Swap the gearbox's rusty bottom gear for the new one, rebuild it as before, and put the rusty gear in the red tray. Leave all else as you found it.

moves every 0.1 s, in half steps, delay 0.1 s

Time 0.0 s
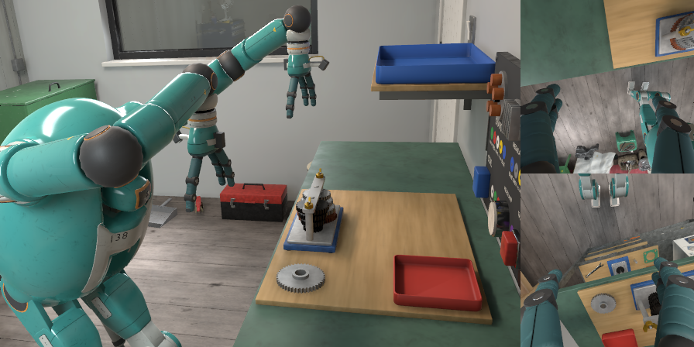C520 R466601507499600500543501590126t500425646i512574647m488574647e440557439 L522580608500600500456500410126t500575645i512426647m488426647e473556653

hold
R500492500e502502502 L498492500e498492500
R498474500500500498500e503500506 L498474500500500498500e496476503
R498456500e500488510 L496454503e494460503
R498448500498500498500e494476513 L498446502500500498500e496454501
R498452500e492474513 L500450500e498454498
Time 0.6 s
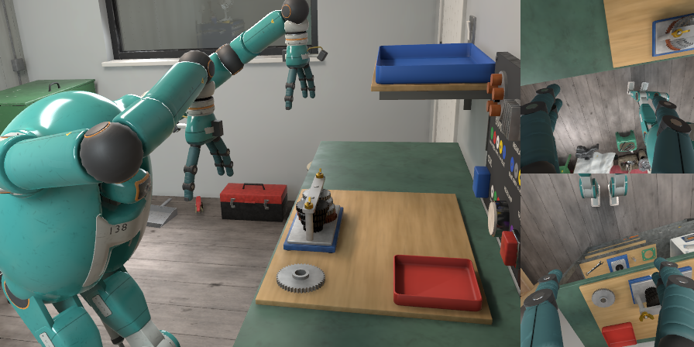C520 R466594507501600499543500590126t500425646i512574647m488574647e440556440 L521572609501600500457500410126t500575645i512426647m488426647e472551653

R500460500500500500500e488478512 L502462498e498458498
R502482500502500502500e485490508 L504482497500500502500e498466500
R504500499503500504500e493506505 L506502497501500504500e502484498
R504510499e500514502
Re504512499
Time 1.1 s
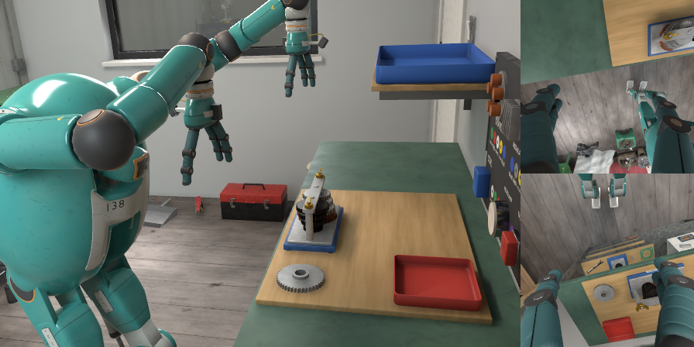C520 R466588507499600500543500590126t500425646i512574647m488574647e437552443 L522567608500600500456500410126t500575645i512426647m488426647e472541653

hold
hold
E497502
E480513
L500500500 E455530
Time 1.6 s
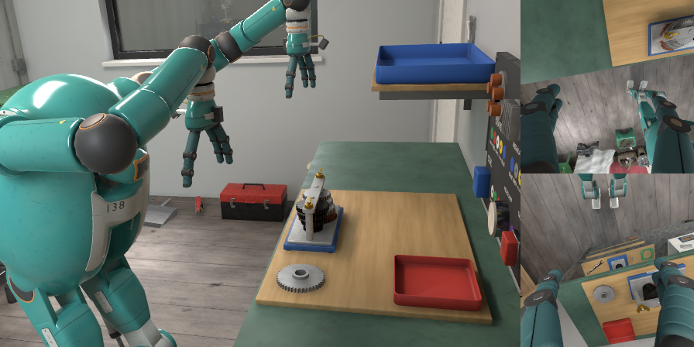C520 R466588507499600500543500590126t500425646i512574647m488574647e437553443 L522566608500600500456500410126t500575645i512426647m488426647e473542652

E435543
E435543
E456530
hold
hold
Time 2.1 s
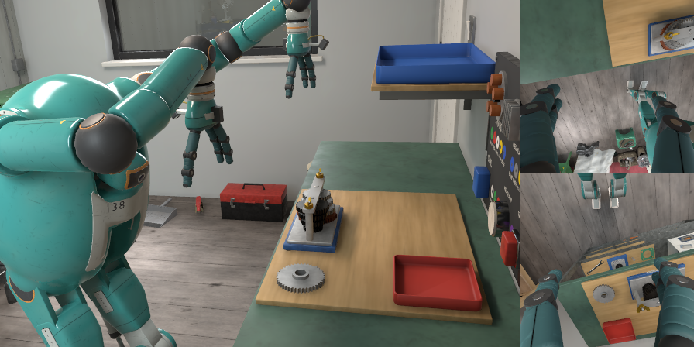C520 R466588507499600500543500590126t500425646i512574647m488574647e437553443 L522566608500600500456500410126t500575645i512426647m488426647e472542653

hold
hold
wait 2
L484500508504500498500
L469500515505500497500
R497498499 L462498518
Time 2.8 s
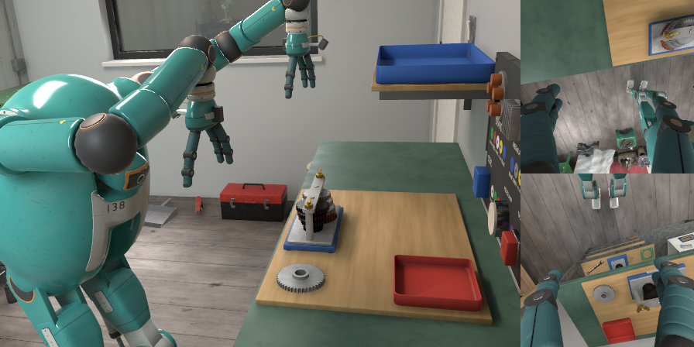C520 R466588507499600500543500590126t500425646i512574647m488574647e437553443 L521566609500600501456501410126t500575645i512426647m488426647e471541653

L466498517
R500500500 L480500510
hold
L500500500
hold
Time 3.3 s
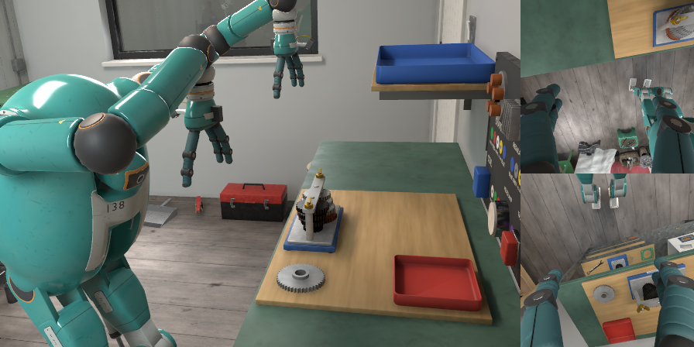C520 R466587507499600500543500590126t500425646i512574647m488574647e437553443 L514566612501600502456502410126t500575645i512426647m488426647e463537658

hold
hold
B503502502
B511507510
B523515520
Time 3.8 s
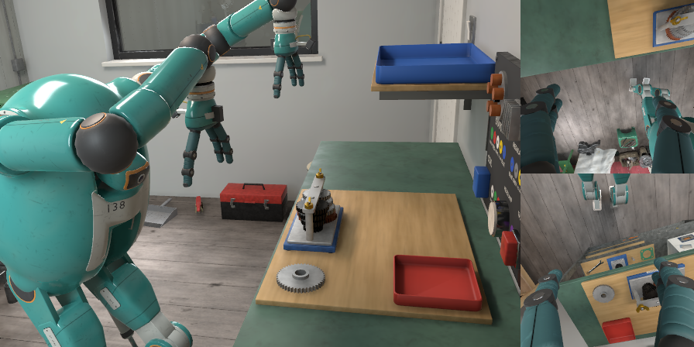C520 R467587508499600500543500590126t500425646i512574647m488574647e438553443 L514566612501600502457502410126t500575645i512426647m488426647e464537658

B535524529
B543530535
B548533539
B548533540
B545531539
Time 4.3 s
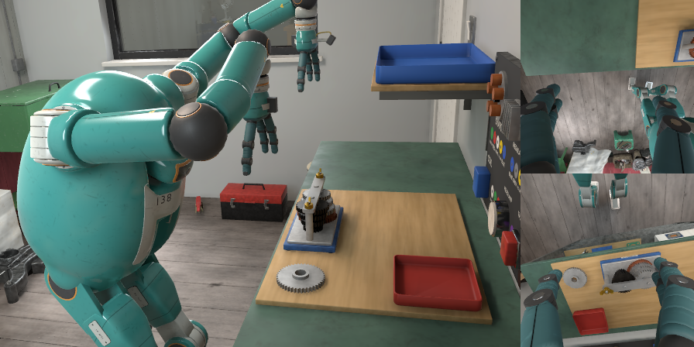C520 R497588523499600500532500595126t500425646i512574647m488574647e471553454 L531566633501600502468502405126t500575645i512426647m488426647e474537670

B539527534
B531521526
B520514517
hold
R493498497500500498500
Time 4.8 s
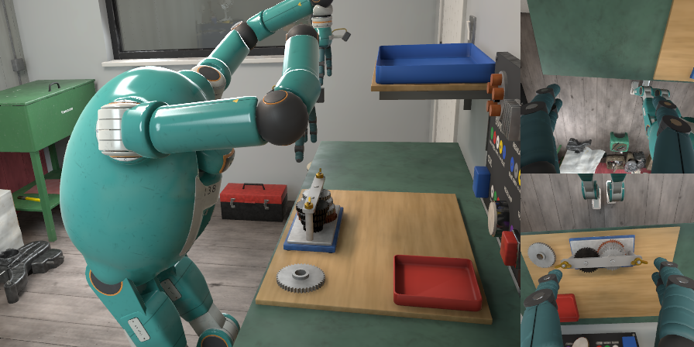C520 R520588539499600500522501598126t500425646i512574647m488574647e505553469 L543567652500600502478502402126t500575645i512426647m488426647e482537684

L491496496
hold
hold
hold
hold
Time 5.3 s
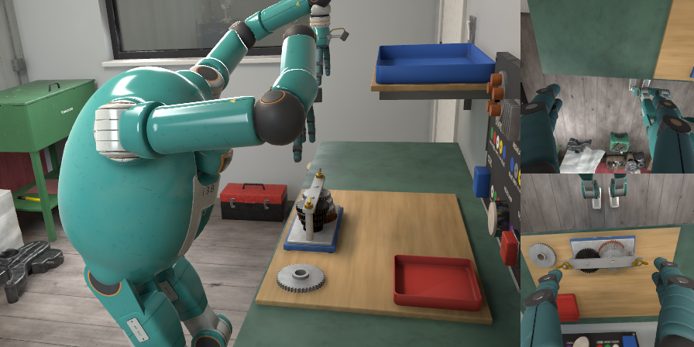C520 R519588538499600499522501598126t500425646i512574647m488574647e504553469 L542566651501600502478502403126t500575645i512426647m488426647e482537684

R498498498
hold
hold
R496502491504484499500t500504500i500496500m500496500e489486480 L495506477500488500500t500496500i500504500m500504500
R492502481506468499500t500512500i500488500m500488500e481472463 L487512452500476500500t500488500i500512500m500512500
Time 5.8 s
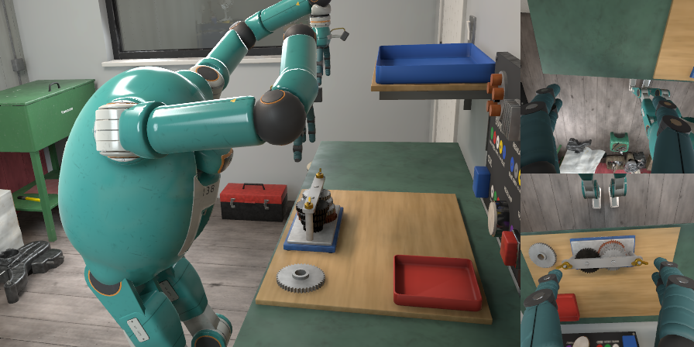C520 R518588537500600500517500598126t500426646i512573647m488573647e504552467 L541567649501600502481502402126t500574646i512427647m488427647e482537684

R491502477504464499500e479470464 L482516437500470500500t500488500i500512500m500512500
R489504478502464500500t500510499i500490499m500490499e481476471 L480518431500468500500t500490500i500511500m500511500
R491500479500464498500t500507500i500489500m500489500e482476473 L482516428500466500500t500493500i500511500m500511500
R491504479500464500500t500506500i500489500m500489500e487490478 L482520428498464500500t500495500i500511500m500511500
R489504480500462500500t500506500i500488500m500488500 L481520426498464500500t500495500i500511500m500511500
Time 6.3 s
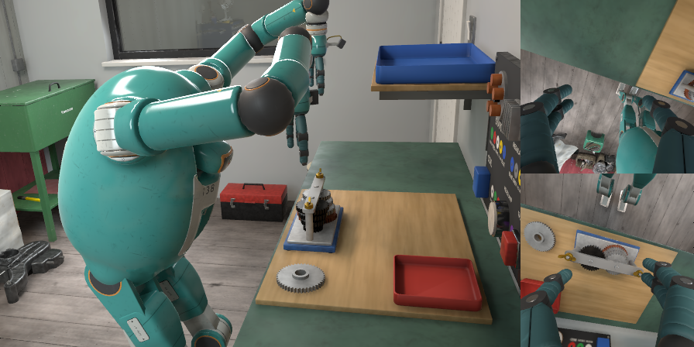C520 R516588532500600502486498599097t500441646i512556647m488556647e499546460 L537571632500600503508503400098t500559646i512444647m488444647e489540682

R489502480500462500500t500506500i500489500m500489500 L481518426500464500500t500494500i500511500m500511500
R491502479500464500500t500507500i500488500m500488500 L482518428500464500500t500492500i500511500m500511500
R491502479500464500500t500508500i500488500m500488500e487496480 L482518428498464500500t500492500i500511500m500511500
R489504480498464500500t500509500i500488500m500488500e483484479 L480518429498464500500t500491500i500512500m500512500e544500467
R489504480498464500500t500509500i500495500m500495500e485490481 L480520429500464502500t500491500i500505500m500505500e543494464
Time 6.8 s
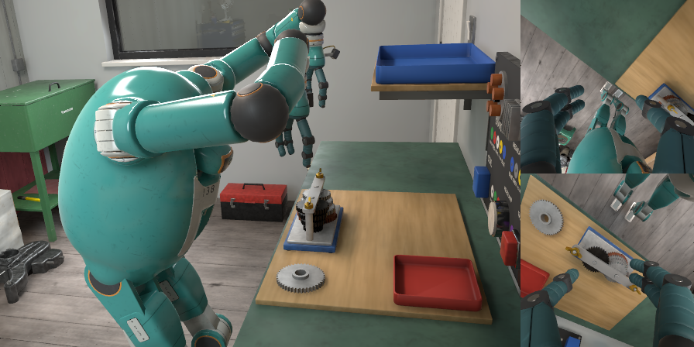C520 R513589526499600502450498587066t500453646i512536647m488536647e496546454 L531577610499600502544502410068t500548646i512463647m488463647e505545674

R491502479500464500500t500509500i500496500m500496500e488500482 L482518428500464500500t500491500i500505500m500505500
R491504477500464500500t500509500 L482520428498464500500t500491500
R491502479500464500500t500503499i500496499m500496499 L482518428498464500500t500498499i500503499m500503499
R489504480500464500500t500513497i500488497m500488497 L480520429500466500500t500487497i500512497m500512497
R489506480500462500500t500502500i500499500m500499500 L480518429500466500500t500498500i500501500m500501500
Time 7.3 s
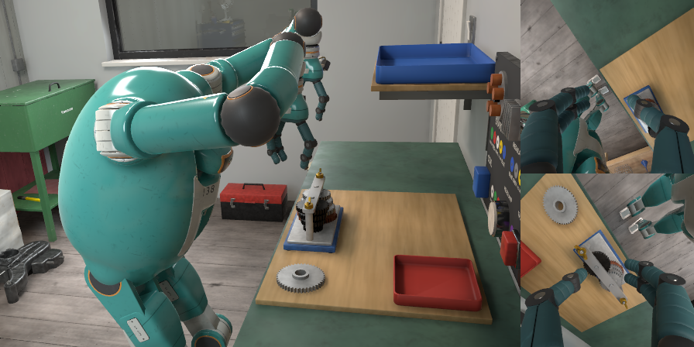C520 R510590521498600502426498567051t500463645i512531646m488531646e493547450 L526582593498600502568502427053t500538646i512468646m488468646e515545664

R491508479500464500500t500512498i500494499m500494499 L482518428498464500500t500487498i500507499m500507499
R491512479498464500500t500499501i500506501m500506501 L482520428498464500500t500501501i500495501m500495501
R489516480498464500500t500498501 L482520428500464500500
R489524480500464500500i500505501m500505501 L482520428500464500500
R492534481500466500500 L482522428500464500500
